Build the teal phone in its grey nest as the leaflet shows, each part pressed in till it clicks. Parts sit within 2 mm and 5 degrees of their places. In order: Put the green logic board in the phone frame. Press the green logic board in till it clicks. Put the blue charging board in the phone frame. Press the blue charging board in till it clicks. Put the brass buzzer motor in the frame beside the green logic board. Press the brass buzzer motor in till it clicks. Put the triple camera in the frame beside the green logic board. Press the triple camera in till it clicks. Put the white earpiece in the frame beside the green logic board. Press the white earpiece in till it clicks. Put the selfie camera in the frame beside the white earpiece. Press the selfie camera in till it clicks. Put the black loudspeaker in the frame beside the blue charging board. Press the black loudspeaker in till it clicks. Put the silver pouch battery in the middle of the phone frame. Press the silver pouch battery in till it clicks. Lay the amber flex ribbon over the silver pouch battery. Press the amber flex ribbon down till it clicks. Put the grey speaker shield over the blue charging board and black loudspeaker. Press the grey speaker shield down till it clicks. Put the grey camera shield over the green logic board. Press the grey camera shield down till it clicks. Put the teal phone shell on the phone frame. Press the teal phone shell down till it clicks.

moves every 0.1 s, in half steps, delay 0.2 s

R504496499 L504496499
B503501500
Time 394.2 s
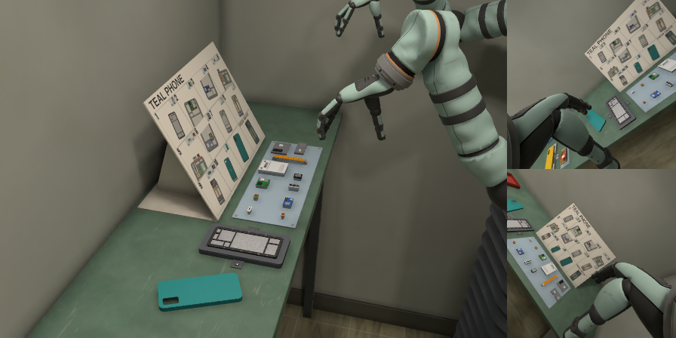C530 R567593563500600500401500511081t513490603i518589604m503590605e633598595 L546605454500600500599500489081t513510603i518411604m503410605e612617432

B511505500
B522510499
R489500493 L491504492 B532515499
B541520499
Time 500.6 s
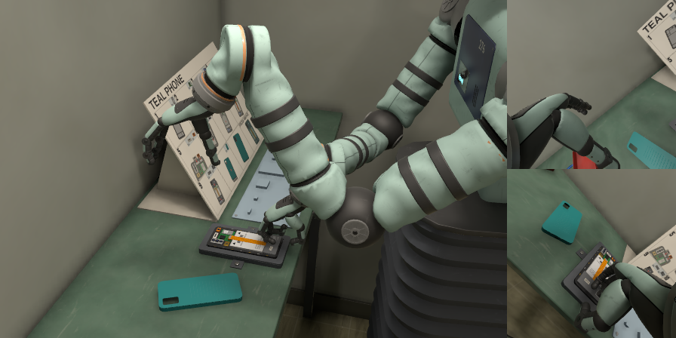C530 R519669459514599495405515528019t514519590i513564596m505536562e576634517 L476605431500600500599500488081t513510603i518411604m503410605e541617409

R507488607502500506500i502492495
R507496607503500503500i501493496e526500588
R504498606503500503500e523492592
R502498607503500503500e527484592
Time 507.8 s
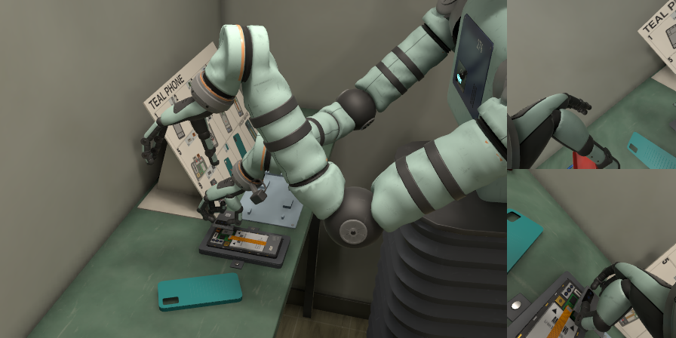C530 R487665467501600500404501527015t514520591i515557592m505537554e561623519 L476605431500600500599500488081t513510603i518411604m503410605e541617410

R499512498e491490499
hold
R503498503
R503498501
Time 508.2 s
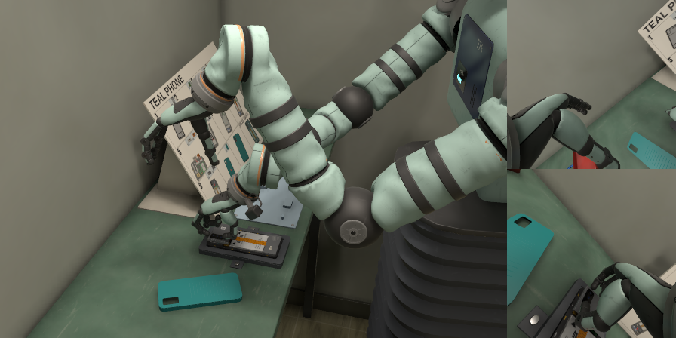C530 R485669463500600500404500527015t514520591i515557592m505537554e558619513 L476605431500600500599500488081t513510603i518411604m503410605e541617410

R503498501502498499500
R503500501506496498500
R501504502509496495500e487484492
R501506502
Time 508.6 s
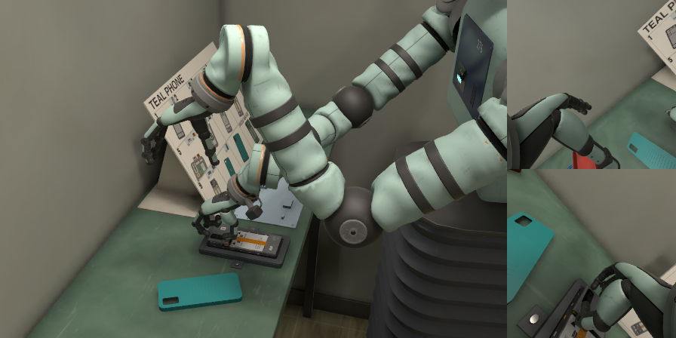C530 R485669463501600501404500526015t514520591i515557592m505537554e558619513 L476605431500600500599500488081t513510603i518411604m503410605e541617410

R501504502i500496499m500501500e491488499
Rt500501500i500499500m500501500e494492500
Rt500499500i500501500m500499500
Rt500498500m500499500
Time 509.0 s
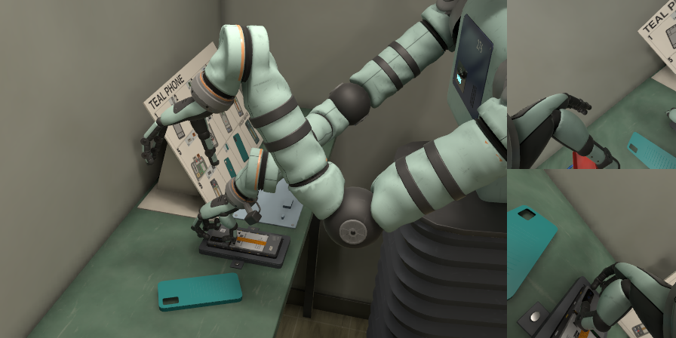C530 R485671463503600504403502525015t514520591i514557592m505537554e556617512 L476605431500600500599500488081t513510603i518411604m503410605e541617410

R503498501t500497500i500502500
Ri500503500
Rt500498500
Rt500498500
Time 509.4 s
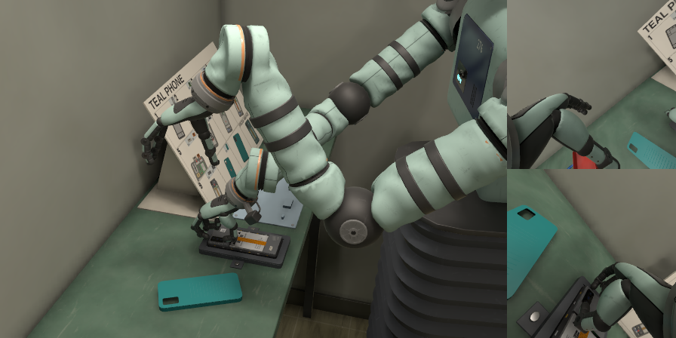C530 R485671463503600504403502525017t514518591i515559592m505536554e555616512 L476605431500600500599500488081t513510603i518411604m503410605e541617410

R503496501
R503492501
R505488503499500498500i500501500m500500501
R520488508495500491500t500502500m500500504
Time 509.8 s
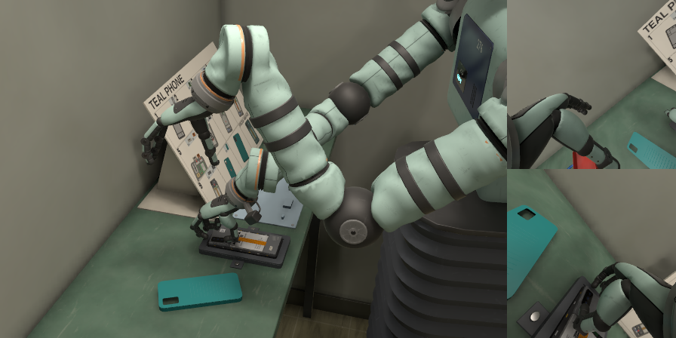C530 R485671463503600504403502525020t514516591i515561592m505536554e555616512 L476605431500600500599500488081t513510603i518411604m503410605e541617410

R532488513490502484500m500500505
R539494514490502482500m500500505
R537498515490500484500m500500504
R523498511m500500503
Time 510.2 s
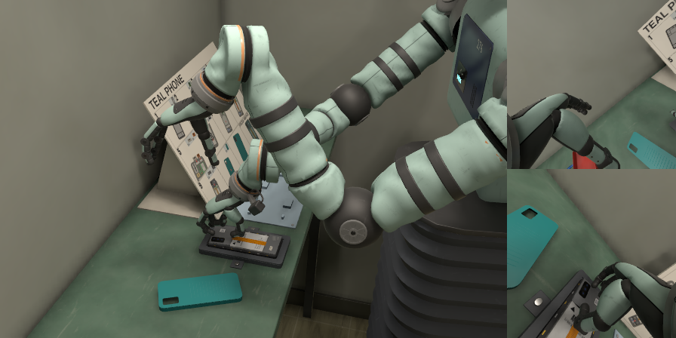C530 R490669465511599499404511525019t514517591i514561592m505536558e557618515 L476605431500600500599500488081t513510603i518411604m503410605e541617410

R510496503499500496500t499500500i499499499
R502496499
hold
R500496500
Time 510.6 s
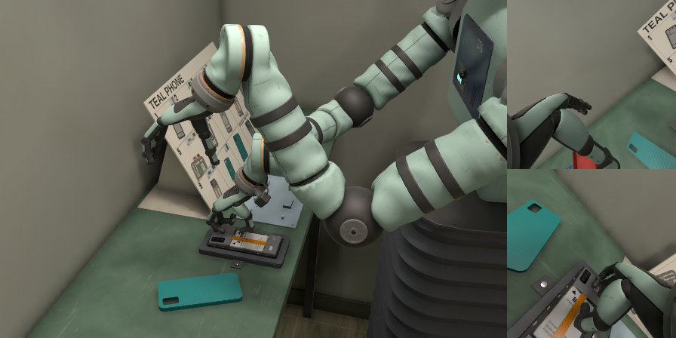C530 R494669466517598496405517525018t514518591i514561591m505536562e559621519 L476605431500600500599500488081t513510603i518411604m503410605e541617410

R492490496501496508500
R483486493503494516500
R473490488505490521500
R467500484504490524500
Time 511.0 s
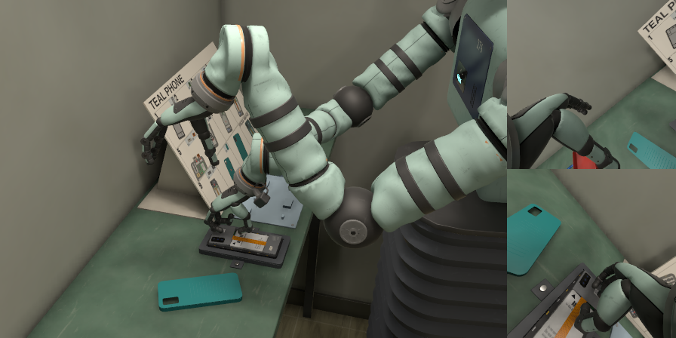C530 R492668466513599497404513523018t514518591i514561591m505536562e559621518 L476605431500600500599500488081t513510603i518411604m503410605e541617410

R475512489501494516500
R492520496
R500514500
hold
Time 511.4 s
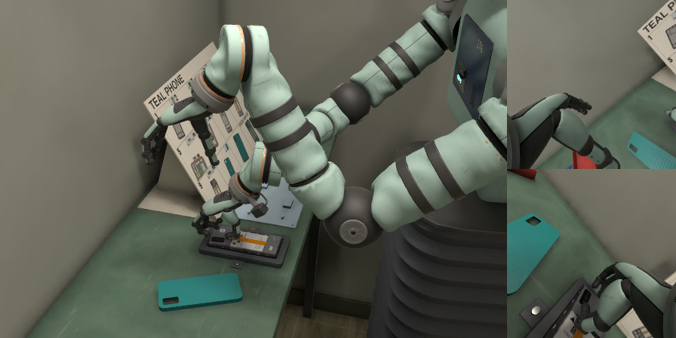C530 R486670463500600500402500518018t514518591i514561591m505536562e557618517 L476605431500600500599500488081t513510603i518411604m503410605e541617410

hold
Rt500503500i500497500
Rt501505500i501495500
hold
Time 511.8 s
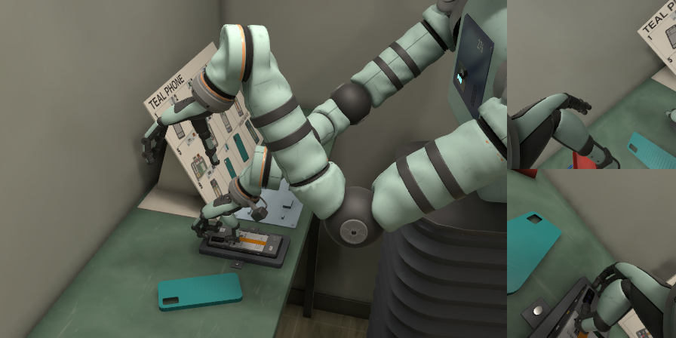C530 R486671463500600500402500518017t513518590i514560591m505536562e557618516 L476605431500600500599500488081t513510603i518411604m503410605e541617410

Ri500501500
Rt500499500i500499499
Rt500502499i500496498m500500499
Rm500500497
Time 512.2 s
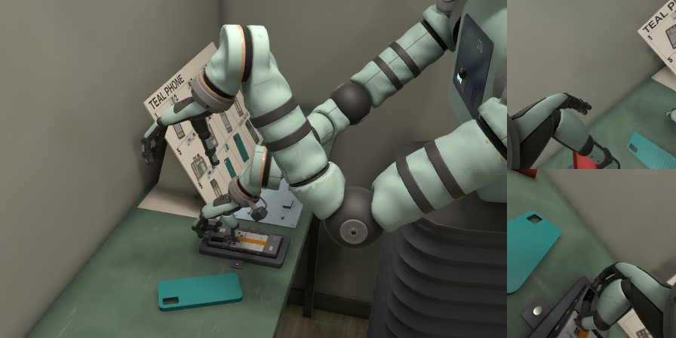C530 R486671463500600500402500518014t514521590i514559592m505536562e557618516 L476605431500600500599500488081t513510603i518411604m503410605e541617409

R503498501
Rt500503500m500500497
R503496501m500500497
R503492501i501495499
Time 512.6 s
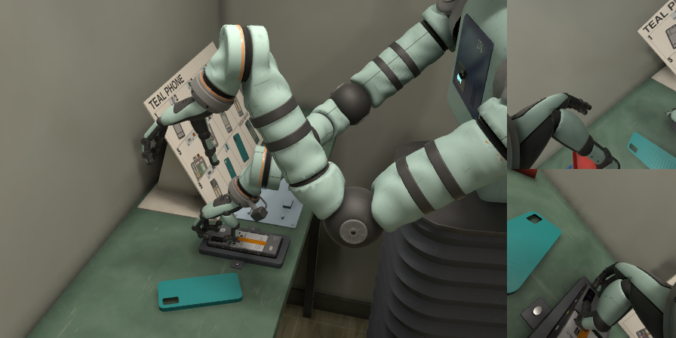C530 R486671463500600500402500518014t514520590i514558591m505536559e557619516 L476605431500600500599500488081t513510603i518411604m503410605e541617410

R503488501500502500500m500500497
R503486501500506500500
R501490502500512500500e493494492
R499494503500514500500e494492487
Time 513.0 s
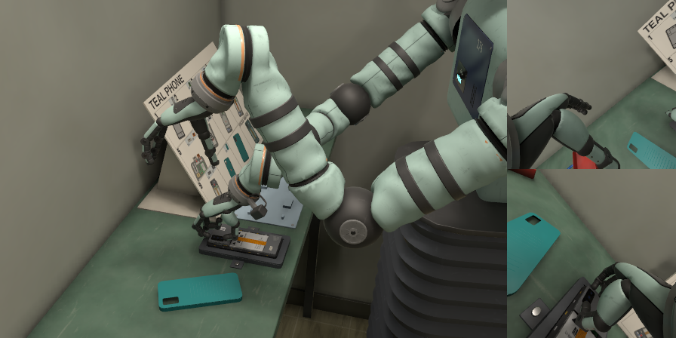C530 R486670463500600500402500519014t514520591i514558591m505536556e557619516 L476605431500600500599500488081t513510603i518411604m503410605e541617410

R499496503501510502500t500504498m500501499
hold
hold
hold
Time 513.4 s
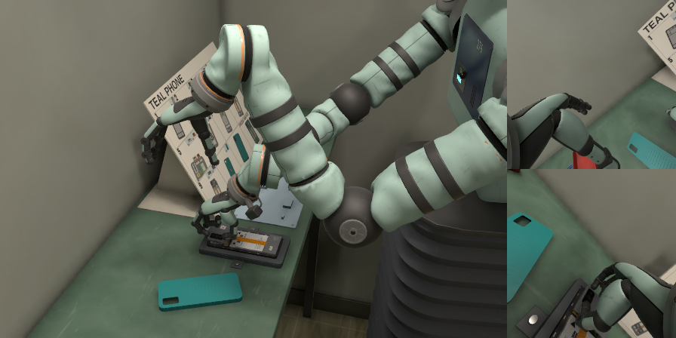C530 R485670463500600500404500527015t514520591i514558592m505537555e556618515 L476605431500600500599500488081t513510603i518411604m503410605e541617410

hold
hold
R503496503
R504496505
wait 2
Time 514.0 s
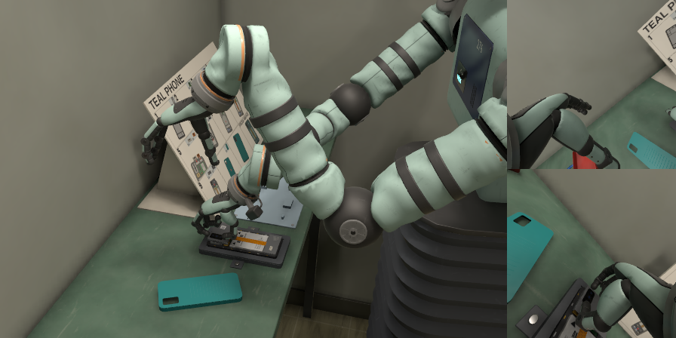C530 R485669463500600500404500527015t514520591i514558592m505537554e556618515 L476605431500600500599500488081t513510603i518411604m503410605e541617410

hold
R500502500494498496500
R500504500491496492500
R500504500
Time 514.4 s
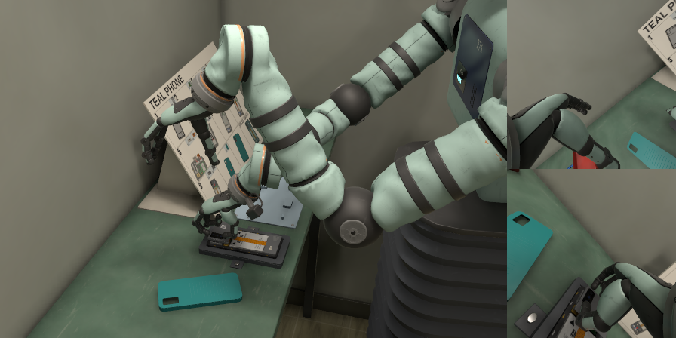C530 R486670464500600499404500527015t514520591i514558592m505537554e557618515 L476605431500600500599500488081t513510603i518411604m503410605e541617410

R503504501497500499500t500503499i500497499
Rt500501500i500499500
Rt500499500i500501500
Rt500498500
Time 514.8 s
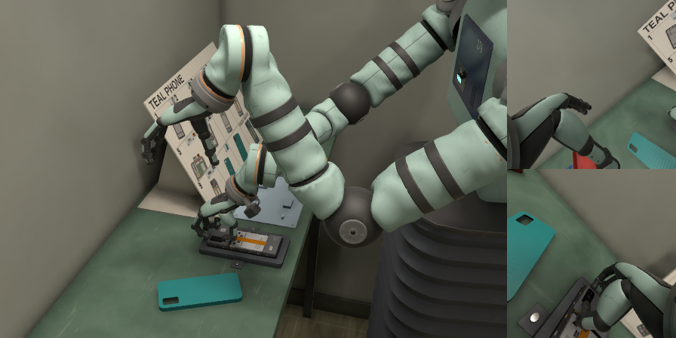C530 R485671463503600495403505526015t514520591i514558592m505537554e556618516 L476605431500600500599500488081t513510603i518411604m503410605e541617410

Rt500497500i500503500
Rt500498500m500500502
Rm500500505
R503492501
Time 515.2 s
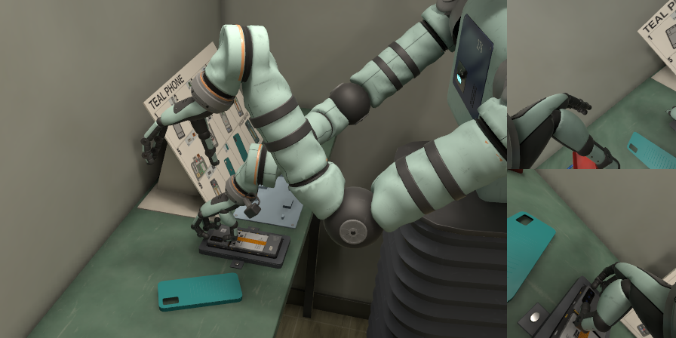C530 R485671463503600495403505526018t514518591i514560592m505537554e556618516 L476605431500600500599500488081t513510603i518411604m503410605e541617410

R505488503499500498500m500499504
R517486507499498492500m500500503
R532488513501498483500
R539494514502500480500m500500502
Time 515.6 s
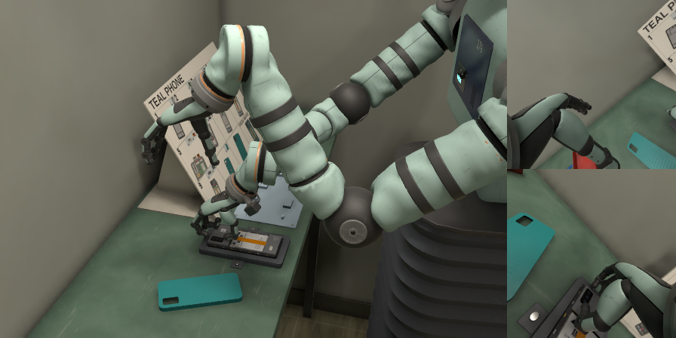C530 R486670464505600495403506525019t514518591i514561592m505537560e556618516 L476605431500600500599500488081t513510603i518411604m503410605e541617410

R536498513501500485500
R522498509499500492500
hold
hold
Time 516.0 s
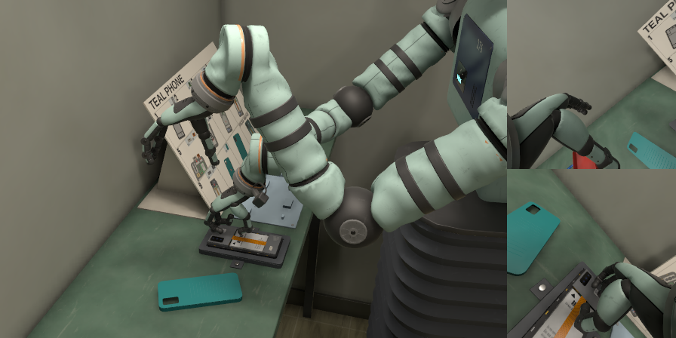C530 R494669466517599496405517525019t514518591i514561592m505536562e559621518 L476605431500600500599500488081t513510603i518411604m503410605e541617410

R502496499
R502498499
R503506501
R503516501
R503522501
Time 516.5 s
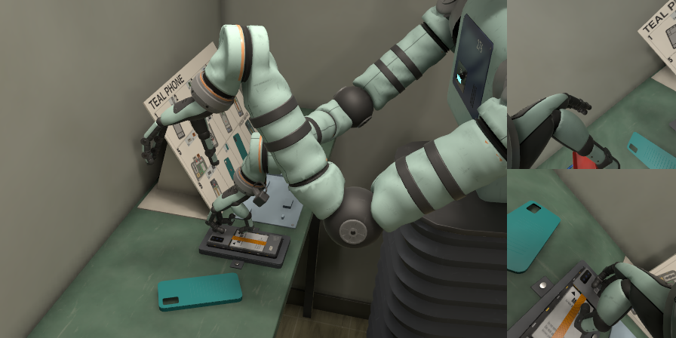C530 R494669466517598495405518525019t514518591i514561592m505536562e559621519 L476605431500600500599500488081t513510603i518411604m503410605e541617410

R504528501i499501501
R506528500
R506528500501500496500i499503505
Ri498504506
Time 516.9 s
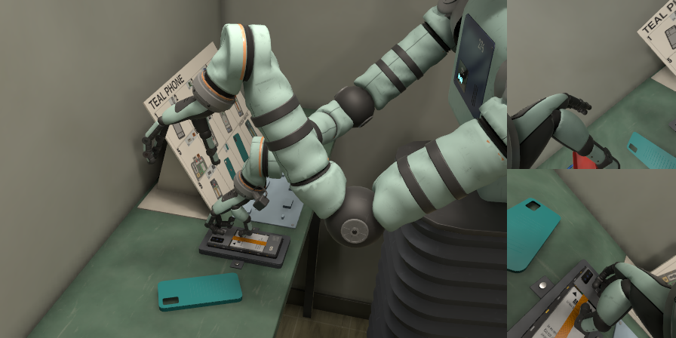C530 R493671467515599495404516525017t514518591i515558588m505536562e559621518 L476605431500600500599500488081t513510603i518411604m503410605e541617409

Ri498506508
Ri498507508
Ri498508509
Ri497509509
Ri497510510
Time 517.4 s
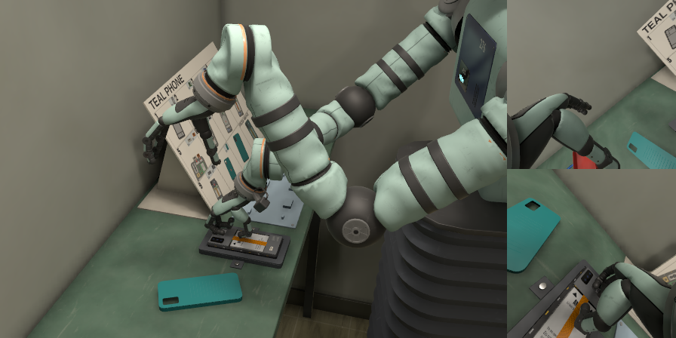C530 R493672466514599496404515525016t514518591i515557587m505536562e559621518 L476605431500600500599500488081t513510603i518411604m503410605e541617409

R509522501i497511510 L498502501500502500500t500498501i500502501m500503500
R509500501i497512509 L498520501500516500500t500494501i500504501m500502500e505508465
R508474506503500495500 L500540500500530500500t500473504i499517504m500509501e512514437
R513442521502500499500i498510505 L503550497500536500500t500498501i500503501m500503500e519518439
R523418537501500502500i500502499 L506552498502538499500
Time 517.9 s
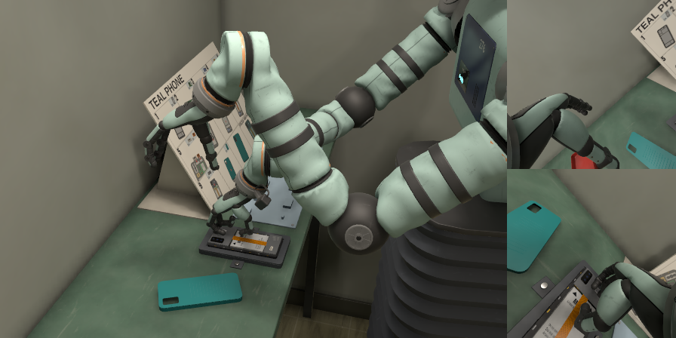C530 R494669467515599496404516525020t514518591i513564596m505536562e559622519 L476610431500600499597500477076t513503605i518416606m503413605e543619402

R538426561501500504500i501495496e515514558 L509550501502538499500
R548446581502500506500i502493495e524514578 L510548503500538500500i500497499
R552466592504500505500i501495496e543522576 L508550504500538500500
R553480594504500505500 L504552501500536500500
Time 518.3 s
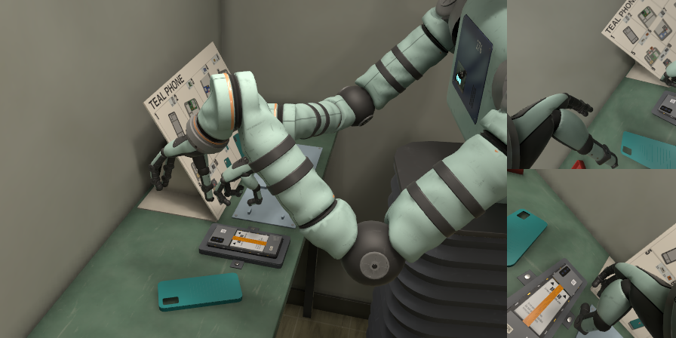C530 R499656476512599497404512525021t514517591i513565594m505536562e562624527 L476620431501600500588499453076t513505605i518416606m503415605e546622396

R554490596504500505500 L504554499501536502500
R554494596504500505500 L504554499501538502500
R554498596502500506500e566500588 L506552498500538500500
R554498596502500506500e566490590 L506550500500538500500
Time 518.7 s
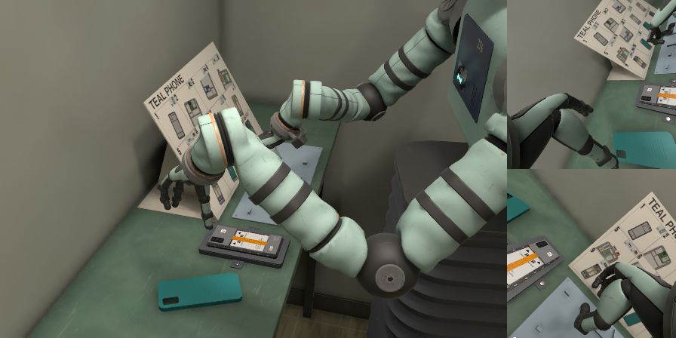C530 R510652497507600498403507525019t514518591i514561592m505536562e574629544 L477633431500600500572500430077t513506605i517418606m503415605e550625392

R549498589504502505500e565484581 L504550501500538500500
R543498578504502505500 L504552501500536500500
R534498558 L504552499500536500500
R524498538501500502500 L504552499500538500500
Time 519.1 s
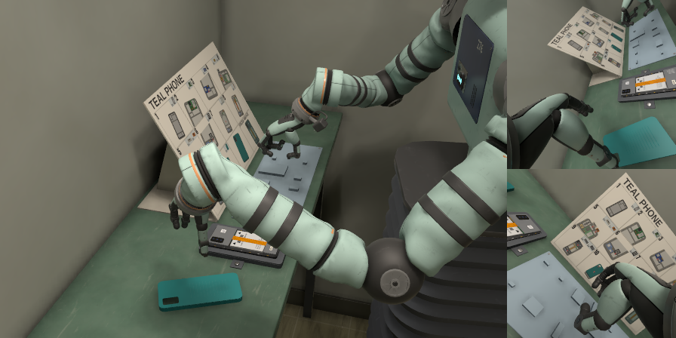C530 R520652516502600500403502525019t514518591i514561591m505536562e588628563 L478645431500600500549500413077t513506605i517418606m503415605e552626391

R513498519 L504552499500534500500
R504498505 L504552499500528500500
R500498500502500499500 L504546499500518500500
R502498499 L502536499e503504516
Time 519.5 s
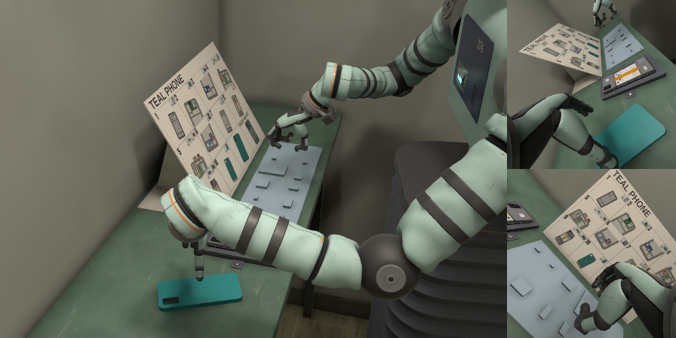C530 R525652524501600500403500525019t514518591i514561591m505536562e597624571 L478657431501600500524500403077t513506605i517418606m503415605e551625392

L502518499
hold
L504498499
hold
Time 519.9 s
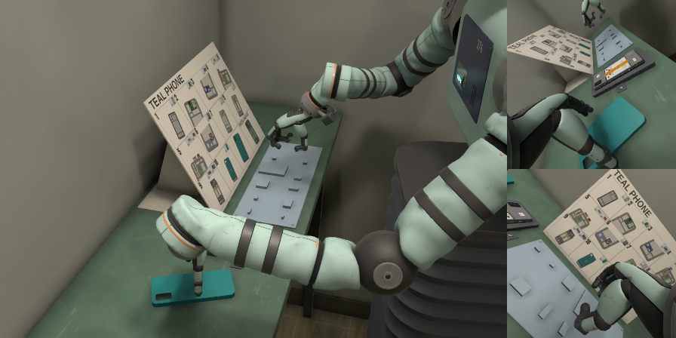C530 R525652524501600501403501525019t514518591i514561591m505536562e597624571 L478664431501600500519500402077t513506605i517417606m503415605e551626394

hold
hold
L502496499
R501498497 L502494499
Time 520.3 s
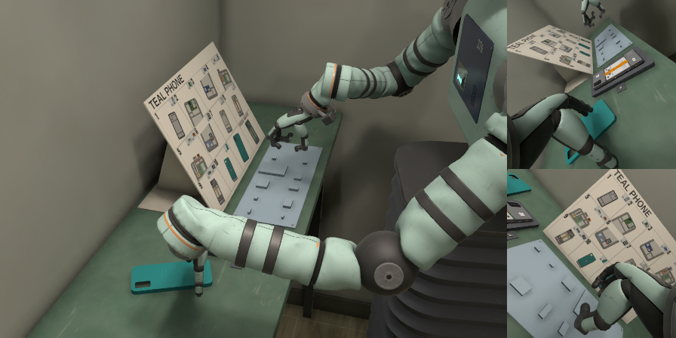C530 R525652524501600501403501525019t514518591i514561591m505536562e597624571 L478664431501600500519500402077t513506605i517417606m503415605e551626394

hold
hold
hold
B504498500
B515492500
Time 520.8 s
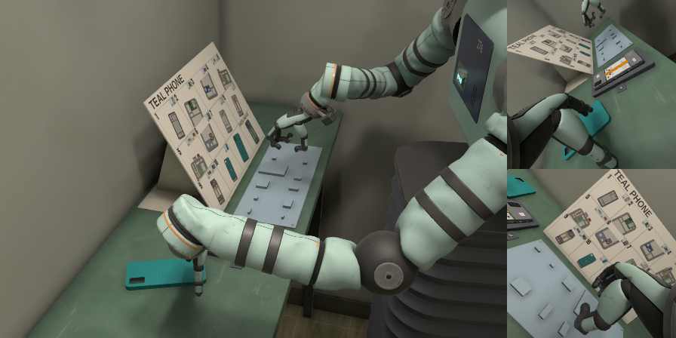C530 R524652524501600501403501525019t514518591i514561591m505536562e597624571 L478663431501600500519500402077t513506605i517417606m503415605e551626394

B527485500
B535480500
B534480500
L496500506 B526485500
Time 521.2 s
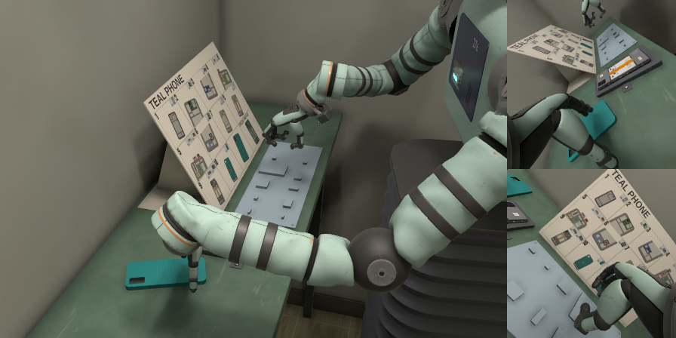C530 R518651528500600501403500525019t514518591i514561591m505536562e587624578 L472663435500600500519500402077t513506605i517417606m503415605e541625401

L509494495501500502500
hold
hold
hold
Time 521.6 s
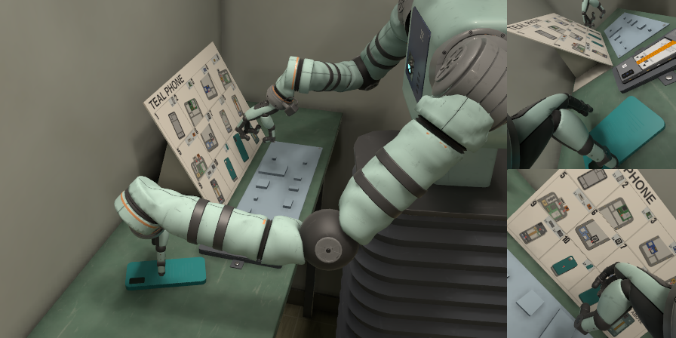C530 R506653537502600500403502525019t514518591i514561591m505536562e581625582 L460665444501600499519499402077t513506605i517417606m503415605e535626405

R491502505
L487504511
hold
hold
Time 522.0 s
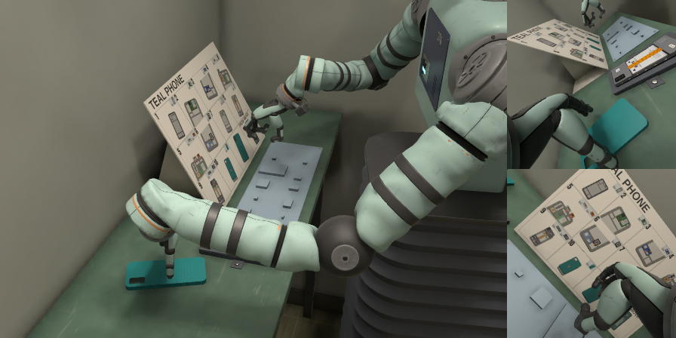C530 R510652534501600501403500525019t514518591i514561591m505536562e581624582 L464663441500600500519500402077t513506605i517417606m503415605e535626405

hold
hold
L505516496500506500500
L502538499500510500500
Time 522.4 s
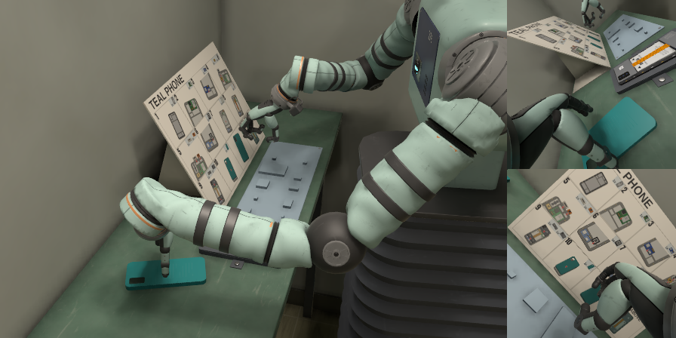C530 R509652535501600501403501525019t514518591i514561591m505536562e581624582 L463663442500600500519500402077t513506605i517417606m503415605e536626405

L501540502500508500500
L502530499
L504514499501502502500
L504502499
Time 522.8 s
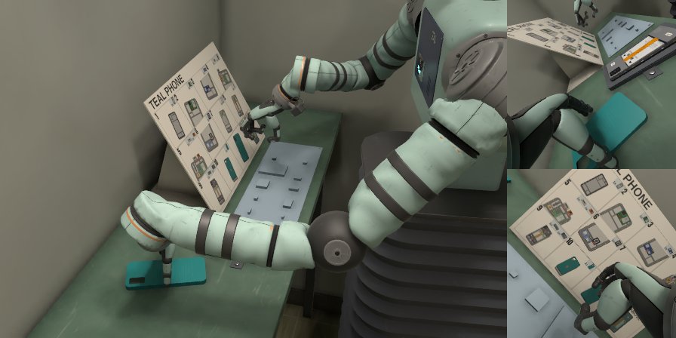C530 R509652535501600501403501525019t514518591i514561591m505536562e581624582 L463671442500600500514500401077t513506605i517417606m503415605e535626406

hold
Lt500498500m500503500
Lt500495500i500501499m500505500
Li500501499m500505500
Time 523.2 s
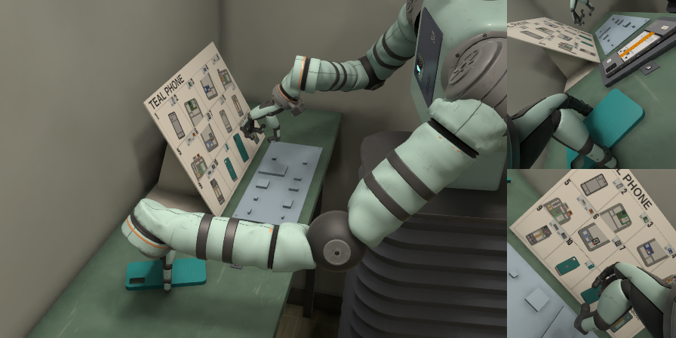C530 R509652535501600501403501525019t514518591i514561591m505536562e581624582 L464672442499600500513500401077t513506605i517417606m503415605e535626406

Lt500496500i500500499m500505500
Lt500496500i500498499m500505500
Lt500501500i500493498m500505500
Lt500498500i500494498m500501500
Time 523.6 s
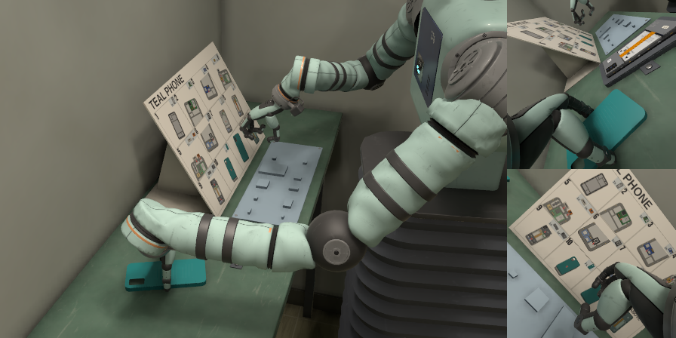C530 R509652535501600501403501525019t514518591i514561591m505536562e581624582 L463672442500600500513500401069t513502605i517420607m504420605e535626407

Lt500491501i500499500m500502500
Lt500482501i500505501m500503500
Lt500482501i500507502m500505500
L502494499t500485500m500508500
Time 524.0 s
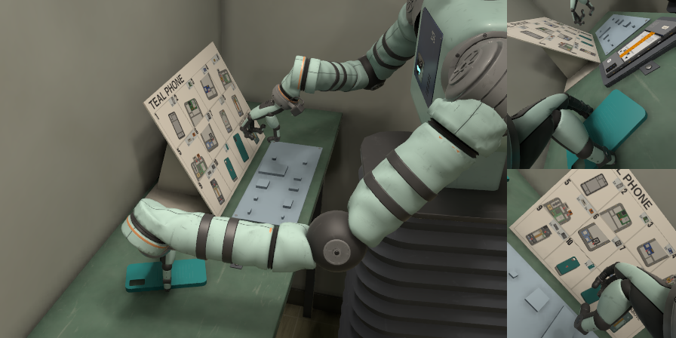C530 R509652535501600501403501525019t514518591i514561591m505536562e581624582 L463672442500600500513500401069t513501605i517418606m503422605e535626407

L502484499t500487500m500509500
L504474501500502500500
L514460504500508500500i500502500
L525446513500514500500t500492498i500505498m500506499
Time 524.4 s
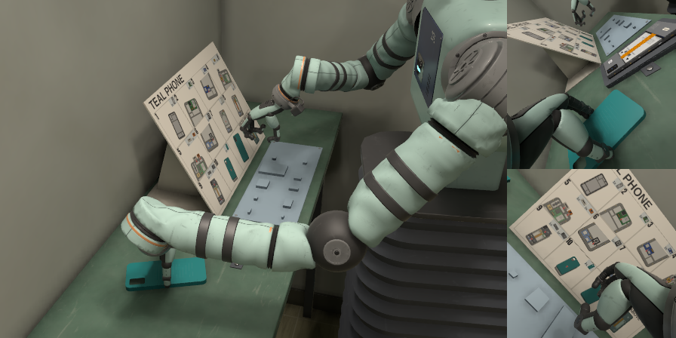C530 R509652535501600501403501525019t514518591i514561591m505536562e581624582 L463671442499600500513501401055t513492605i517423607m503425605e535626406

L544450525500516500500t499501499i501489497m500502500
L539470521499512498500t500497499i501490497m500505500
L518488509t500498500i501494498m500504500
Lt500497500m500505500
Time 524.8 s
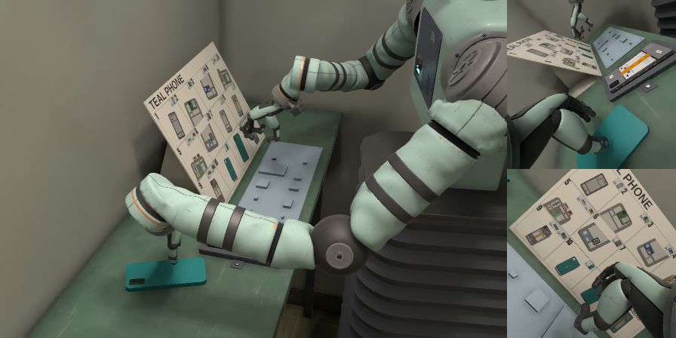C530 R509652535501600501403501525019t514518591i514561591m505536562e581624582 L469662445499600500505500400039t513482604i517428607m503432605e537627404

L500498500502500499500i500504500m500505500
Lt500498500i500504500m500505500
L502498499t500498500i500505500m500505500
Lt500498500m500505500
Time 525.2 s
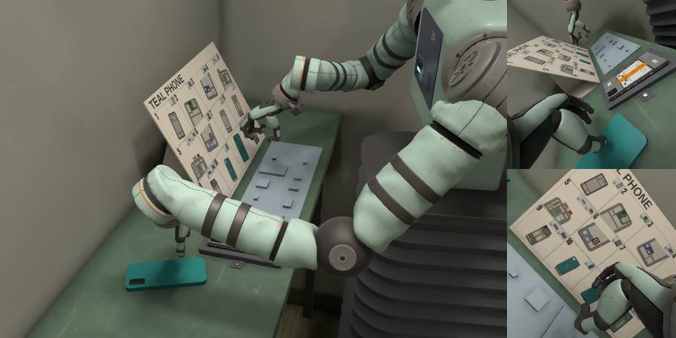C530 R509652535501600501403501525019t514518591i514561591m505536562e581624582 L471660446500600500502500400039t513481604i518422605m503436605e537627404

L502496499t500498500i500504500m500505500
L502496499t500498500i500505500m500505500
Lt500498500i500505500m500505500
Lt500497500i500505500m500505500
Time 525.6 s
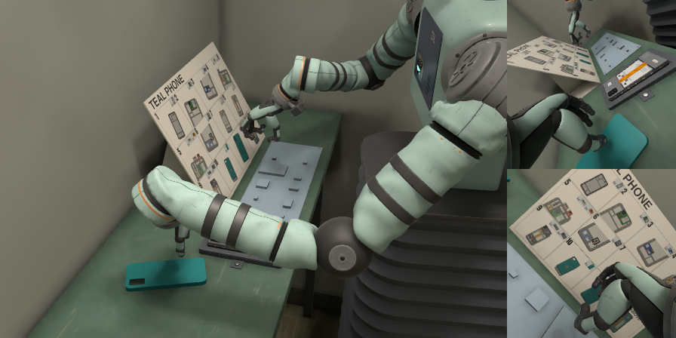C530 R509652535501600501403501525019t514518591i514561591m505536562e581624582 L471660446500600500502500400031t513479604i518427605m503442605e537627404

Li500505500m500505500
Lt500497500i500505500m500505500
Lt500497500i500505500m500505500
Li500505500m500505500
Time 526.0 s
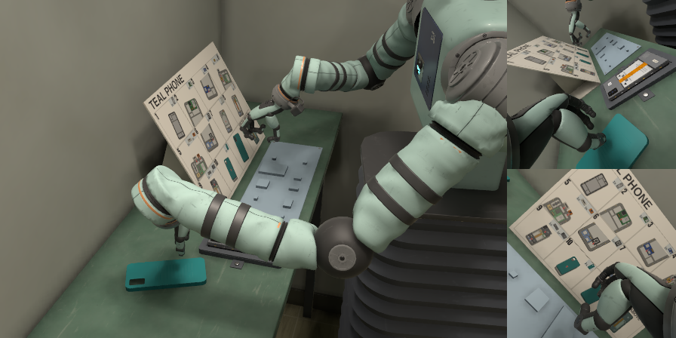C530 R509652535501600501403501525019t514518591i514561591m505536562e581624582 L471660446500600500502500400023t513476604i518433605m504448605e537627404

Lt500497500i500505500m500505500
Lt499497500i500505500m500505500
Lt499496500i500505500m500505500
Lt500496500i500506500m500503500
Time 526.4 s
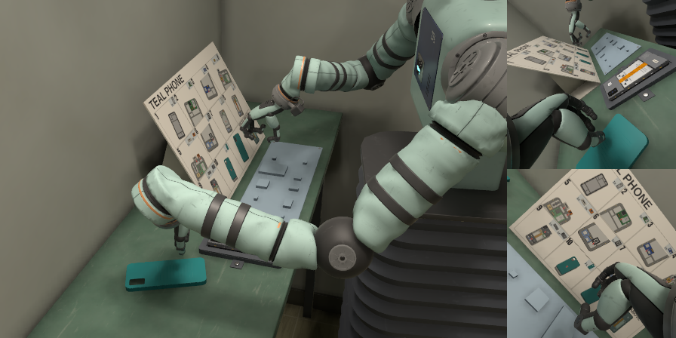C530 R509652535501600501403501525019t514518591i514561591m505536562e581624582 L471660446500600500502500400014t513473604i518439605m504454605e537627404

Lt500496500i500506500
Lt500496500i500506500
Lt500496500i500506500
L499498498t500507500i500499500m500488500
